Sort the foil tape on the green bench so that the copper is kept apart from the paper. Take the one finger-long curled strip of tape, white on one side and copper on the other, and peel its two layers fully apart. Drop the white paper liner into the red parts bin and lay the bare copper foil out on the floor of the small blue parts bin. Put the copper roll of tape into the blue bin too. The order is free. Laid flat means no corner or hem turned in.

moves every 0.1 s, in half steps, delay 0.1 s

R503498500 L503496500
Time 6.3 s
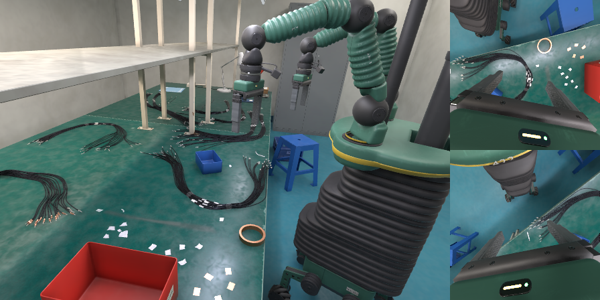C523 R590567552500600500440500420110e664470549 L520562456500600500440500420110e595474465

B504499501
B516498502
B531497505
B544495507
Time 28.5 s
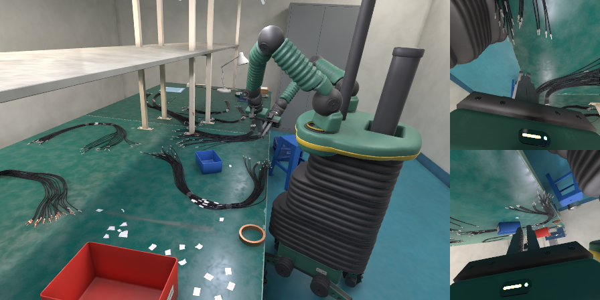C523 R556618582451550429582500443008e637523647 L554609580528587541417500556000e540494497

hold
hold
R503502500
R505510506e496508501
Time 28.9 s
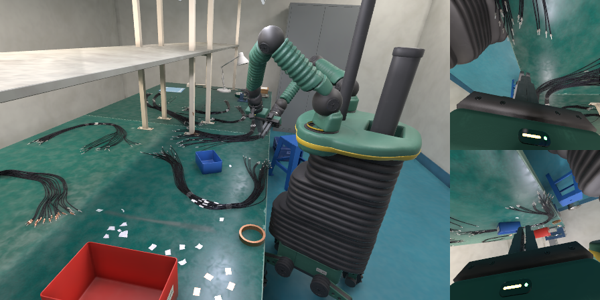C523 R556618582451550429582500443007e637524647 L554609580528587541417500556000e540494497

R508516509e497512503
R509518511e501518504
R509518511498500501500e502518506
R509518511e498518504
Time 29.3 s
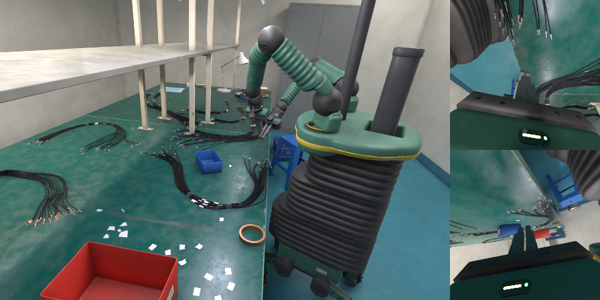C523 R558622585451550429582500443007e637527648 L554609580528587541417500556000e540494497

R507514508
R504506502
hold
hold
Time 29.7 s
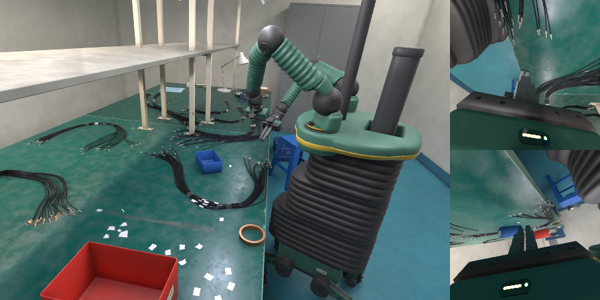C523 R558624586451549428582500443007e637528649 L554609580528587541417500556000e540494497

R502496499500500500497
hold
hold
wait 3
L499494496
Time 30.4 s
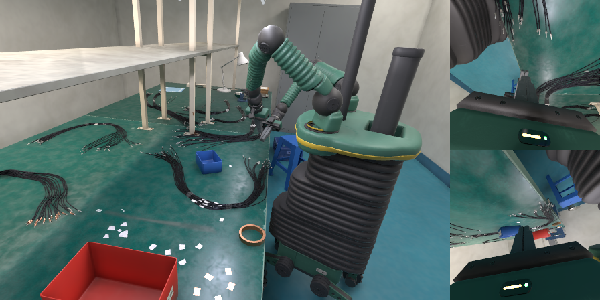C523 R558624586451549428582500443001e638528649 L554609580528587541417500556000e540494497

L498490494
L498486494
L498486494
R502500499 L496486493
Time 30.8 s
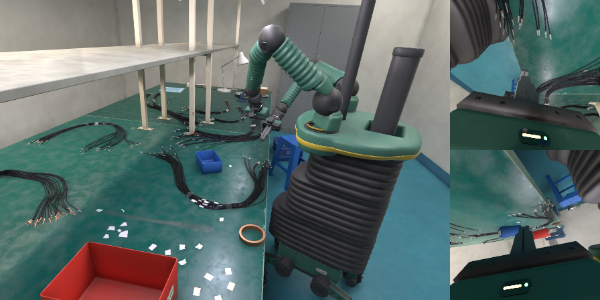C523 R558624586451549428582500443001e638528649 L554607579528587541417500556000e540493495

L496486493
L496486493
L496484493
R503502503503502500500 L496482493
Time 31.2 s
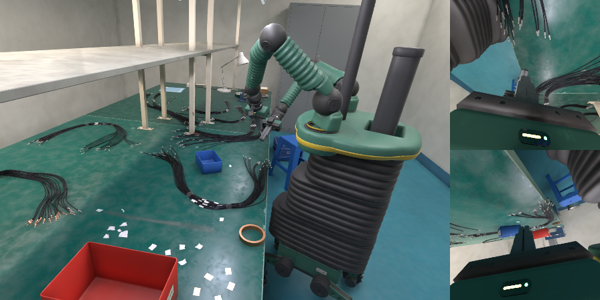C523 R558624585451549428582500443001e637528649 L553605579528587541417500556000e541492494

R503502503 L496482493
L495482491
L495482491
L494482490
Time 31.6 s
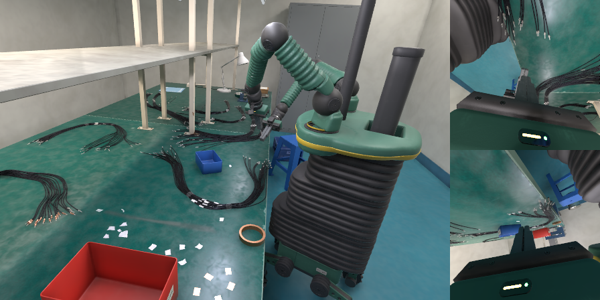C523 R558623585450548428582500443001e638529649 L553604578528587541417500556000e542492492

L492480491
hold
hold
hold
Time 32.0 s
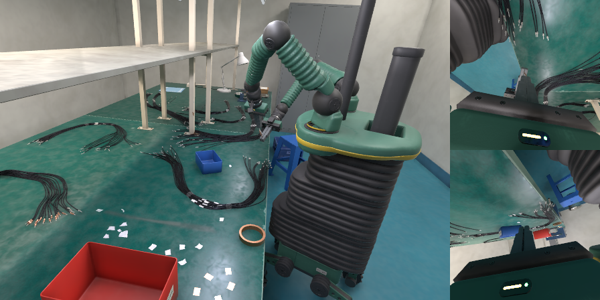C523 R558624586450549429582500443001e638529649 L552601577528587541417500556000e543490490

hold
hold
hold
hold
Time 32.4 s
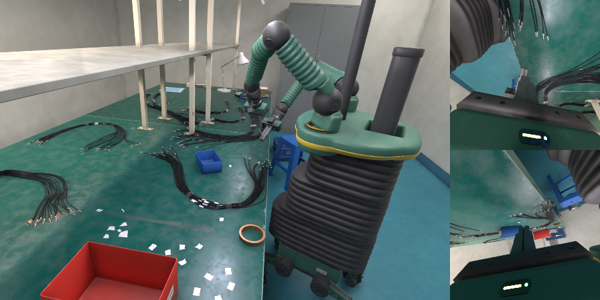C523 R558624586450550429582500443001e638529649 L552601577528587541417500556000e543491490

L504498499
hold
hold
hold
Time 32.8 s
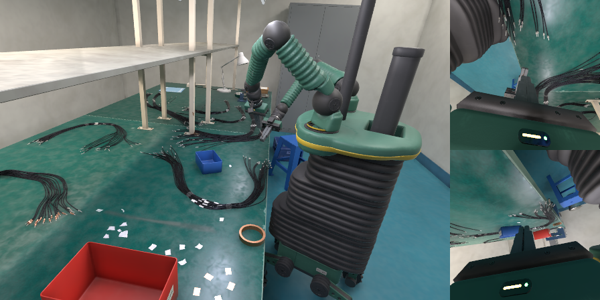C523 R558624586450550429582500443001e638528649 L552601577528587541417500556000e543490491

hold
hold
hold
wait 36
B500504502
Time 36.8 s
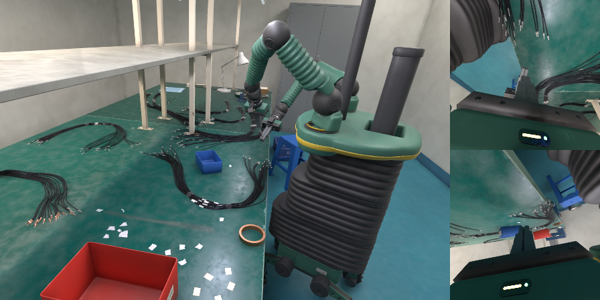C523 R558624586450550429582500443001e638528649 L552601577528587541417500556000e543490491

B499512506
B498522511
B498531517
L494496487 B497540521
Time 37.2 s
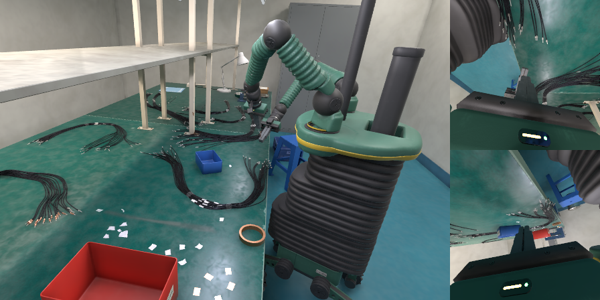C523 R554625579452549427583500445001e629528641 L548601570527587541416500554000e540491479

B496548525
B496555529
B495559532
B494563534
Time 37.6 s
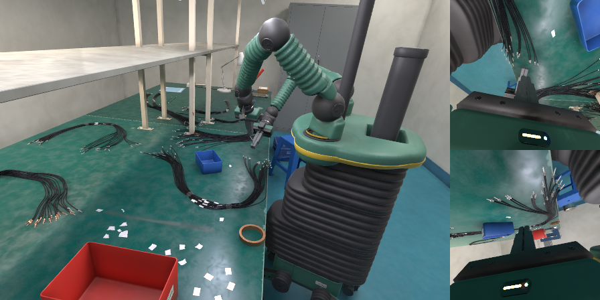C523 R539624552458550424588500452001e608528619 L533601542523587544412500547000e533491450

B494566535
B494567536
B494566536
B495565535
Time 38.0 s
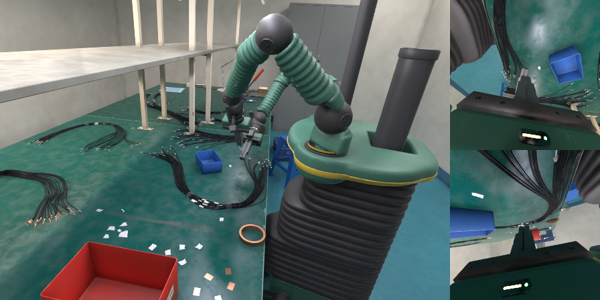C523 R523624514467550420592500462001e584528589 L518601504519587546407500537000e528491413

B495562533
B495557531
B495551527
B496544523
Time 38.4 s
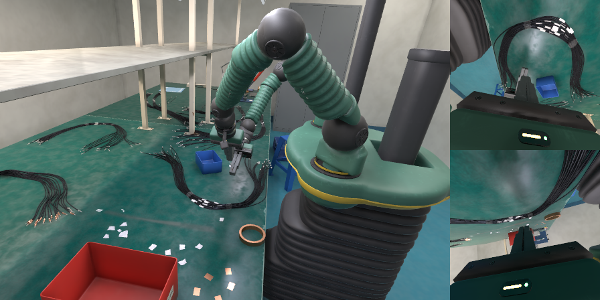C523 R511624479475550417596500471001e566528561 L508601468514587548404500528000e527490381

B497536520
L504498507 B498527515
B499518509
B500508504
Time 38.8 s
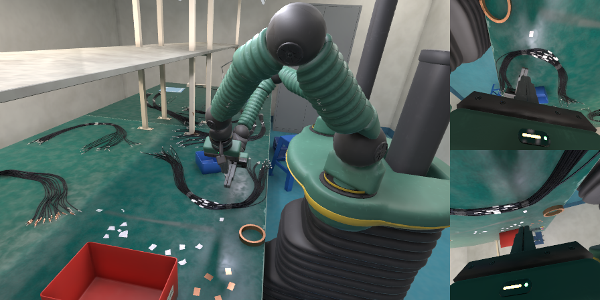C523 R507624459479550416597500476001e559528547 L504601448512587549403500523000e527490365

hold
hold
hold
hold
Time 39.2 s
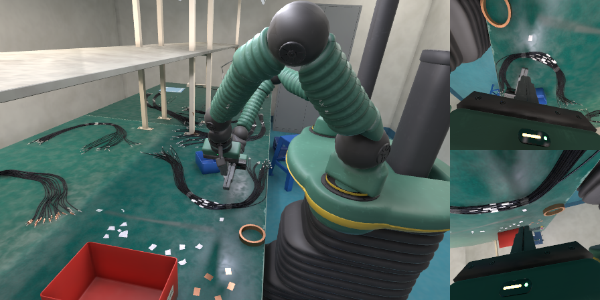C523 R507625459479550416597500476001e558529547 L504601448511587548403500522000e527490365

hold
hold
hold
hold
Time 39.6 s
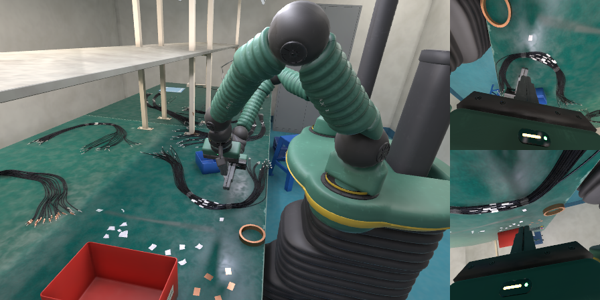C523 R507624458479550416597500476001e558529546 L504601447511587548403500522000e527491364

hold
hold
hold
hold
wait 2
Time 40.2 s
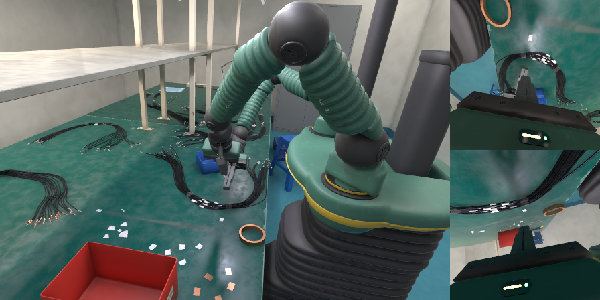C523 R507624458479550416597500476001e558528546 L504601448511587548403500522000e527491364

hold
hold
hold
hold
hold
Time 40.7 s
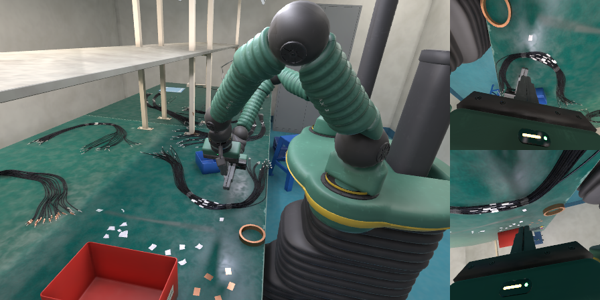C523 R507624459479550416597500476001e558528546 L504601448511587548403500522000e527491364

hold
hold
hold
hold
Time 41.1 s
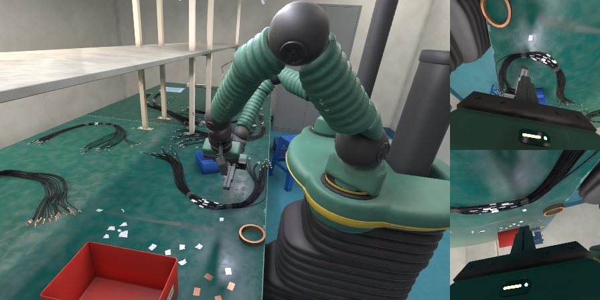C523 R507624459479550416597500476001e558528546 L504601448511587548403500522000e527491364

hold
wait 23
L496460477
L491424455
L481422435497498503500
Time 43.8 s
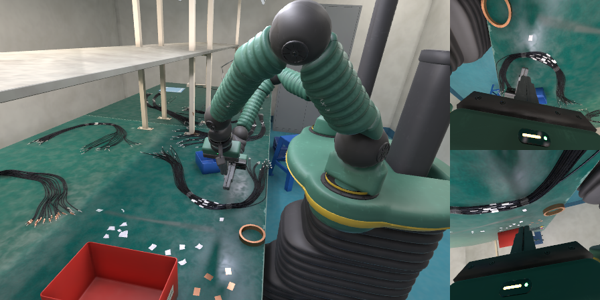C523 R507625459479550416597500476001e558529546 L503596445511587548403500522000e533487360

L472440424494498505500
L460468413491498508500
L450492408488498508500
L446504404487496509500
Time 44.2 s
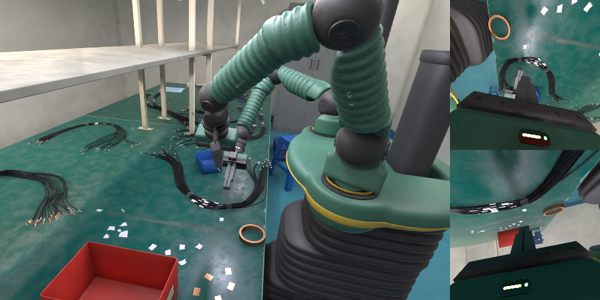C523 R507624459479550416597500476001e558529546 L496586428506590544402497521000e542483355

L446506404485496510500
L446506404484496512500
L446506404484496512500
L447506405485496513500
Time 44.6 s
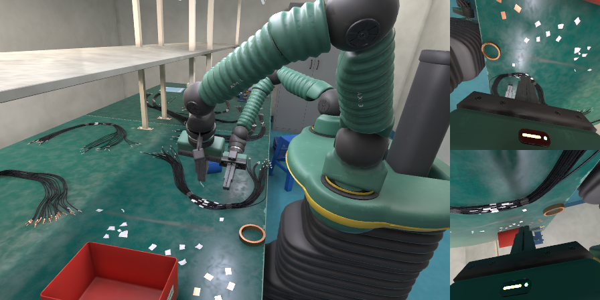C523 R507624458479550416597500476001e558529546 L484588408499594534402492519000e544484352

L447506405486496512500
L447506405485494510500
L446506407484494512500
L446506407485496513500
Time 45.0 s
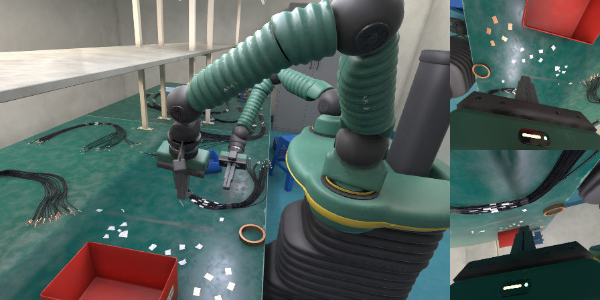C523 R507624458479550416597500476001e558528546 L473590388491596525402486517000e544485350

L447506405485496513500
L446506404485496513500
L446506407485496513500
L446510409484496512500
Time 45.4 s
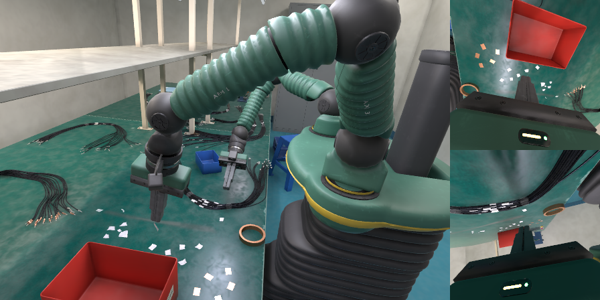C523 R507624458479550416597500476001e558528546 L461592368482597514404480517000e541489347

L444518416485496510500
L443542443489496509500
L450560469494498508500
L468544491
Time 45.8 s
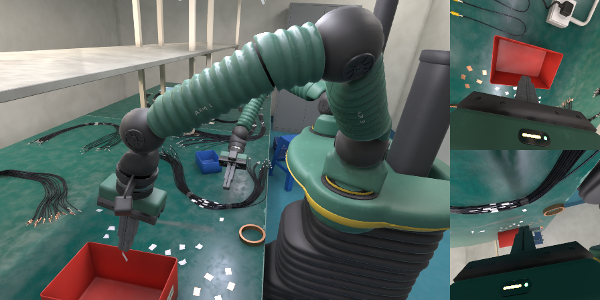C523 R507624458479550416597500476001e558528546 L449599353476597506404475516000e533497344

hold
L501496504498498501500
hold
L503496503498500501500
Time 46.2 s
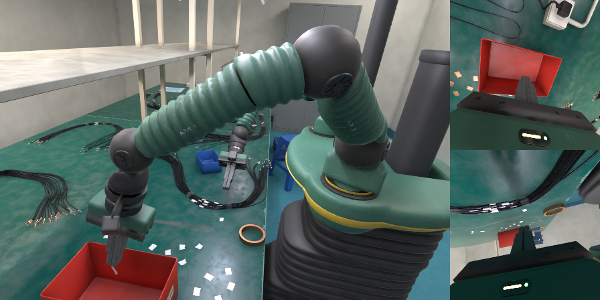C523 R507624458479550416597500476001e558528546 L446603352475597505405475516000e532499345

L501498502
hold
hold
L503496500
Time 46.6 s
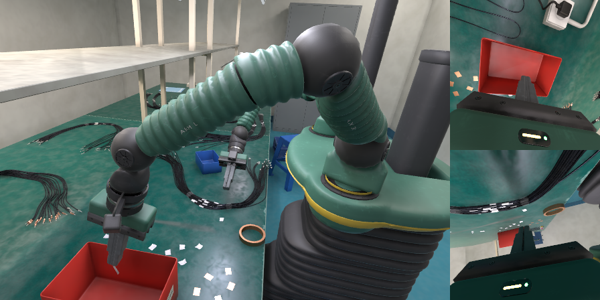C523 R507624458479550416597500476001e558528546 L446603352475597504405474517000e532499345

L503494500
hold
hold
hold
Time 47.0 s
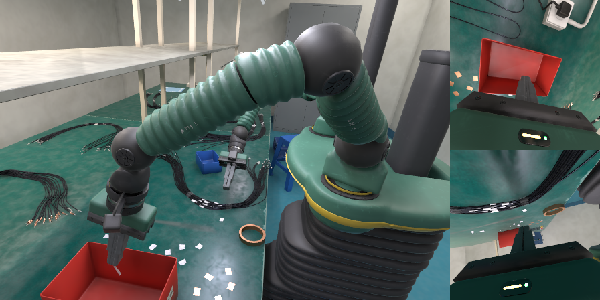C523 R507624458479550416597500476001e558528546 L446603352475597504405474516000e532498345

hold
hold
hold
hold
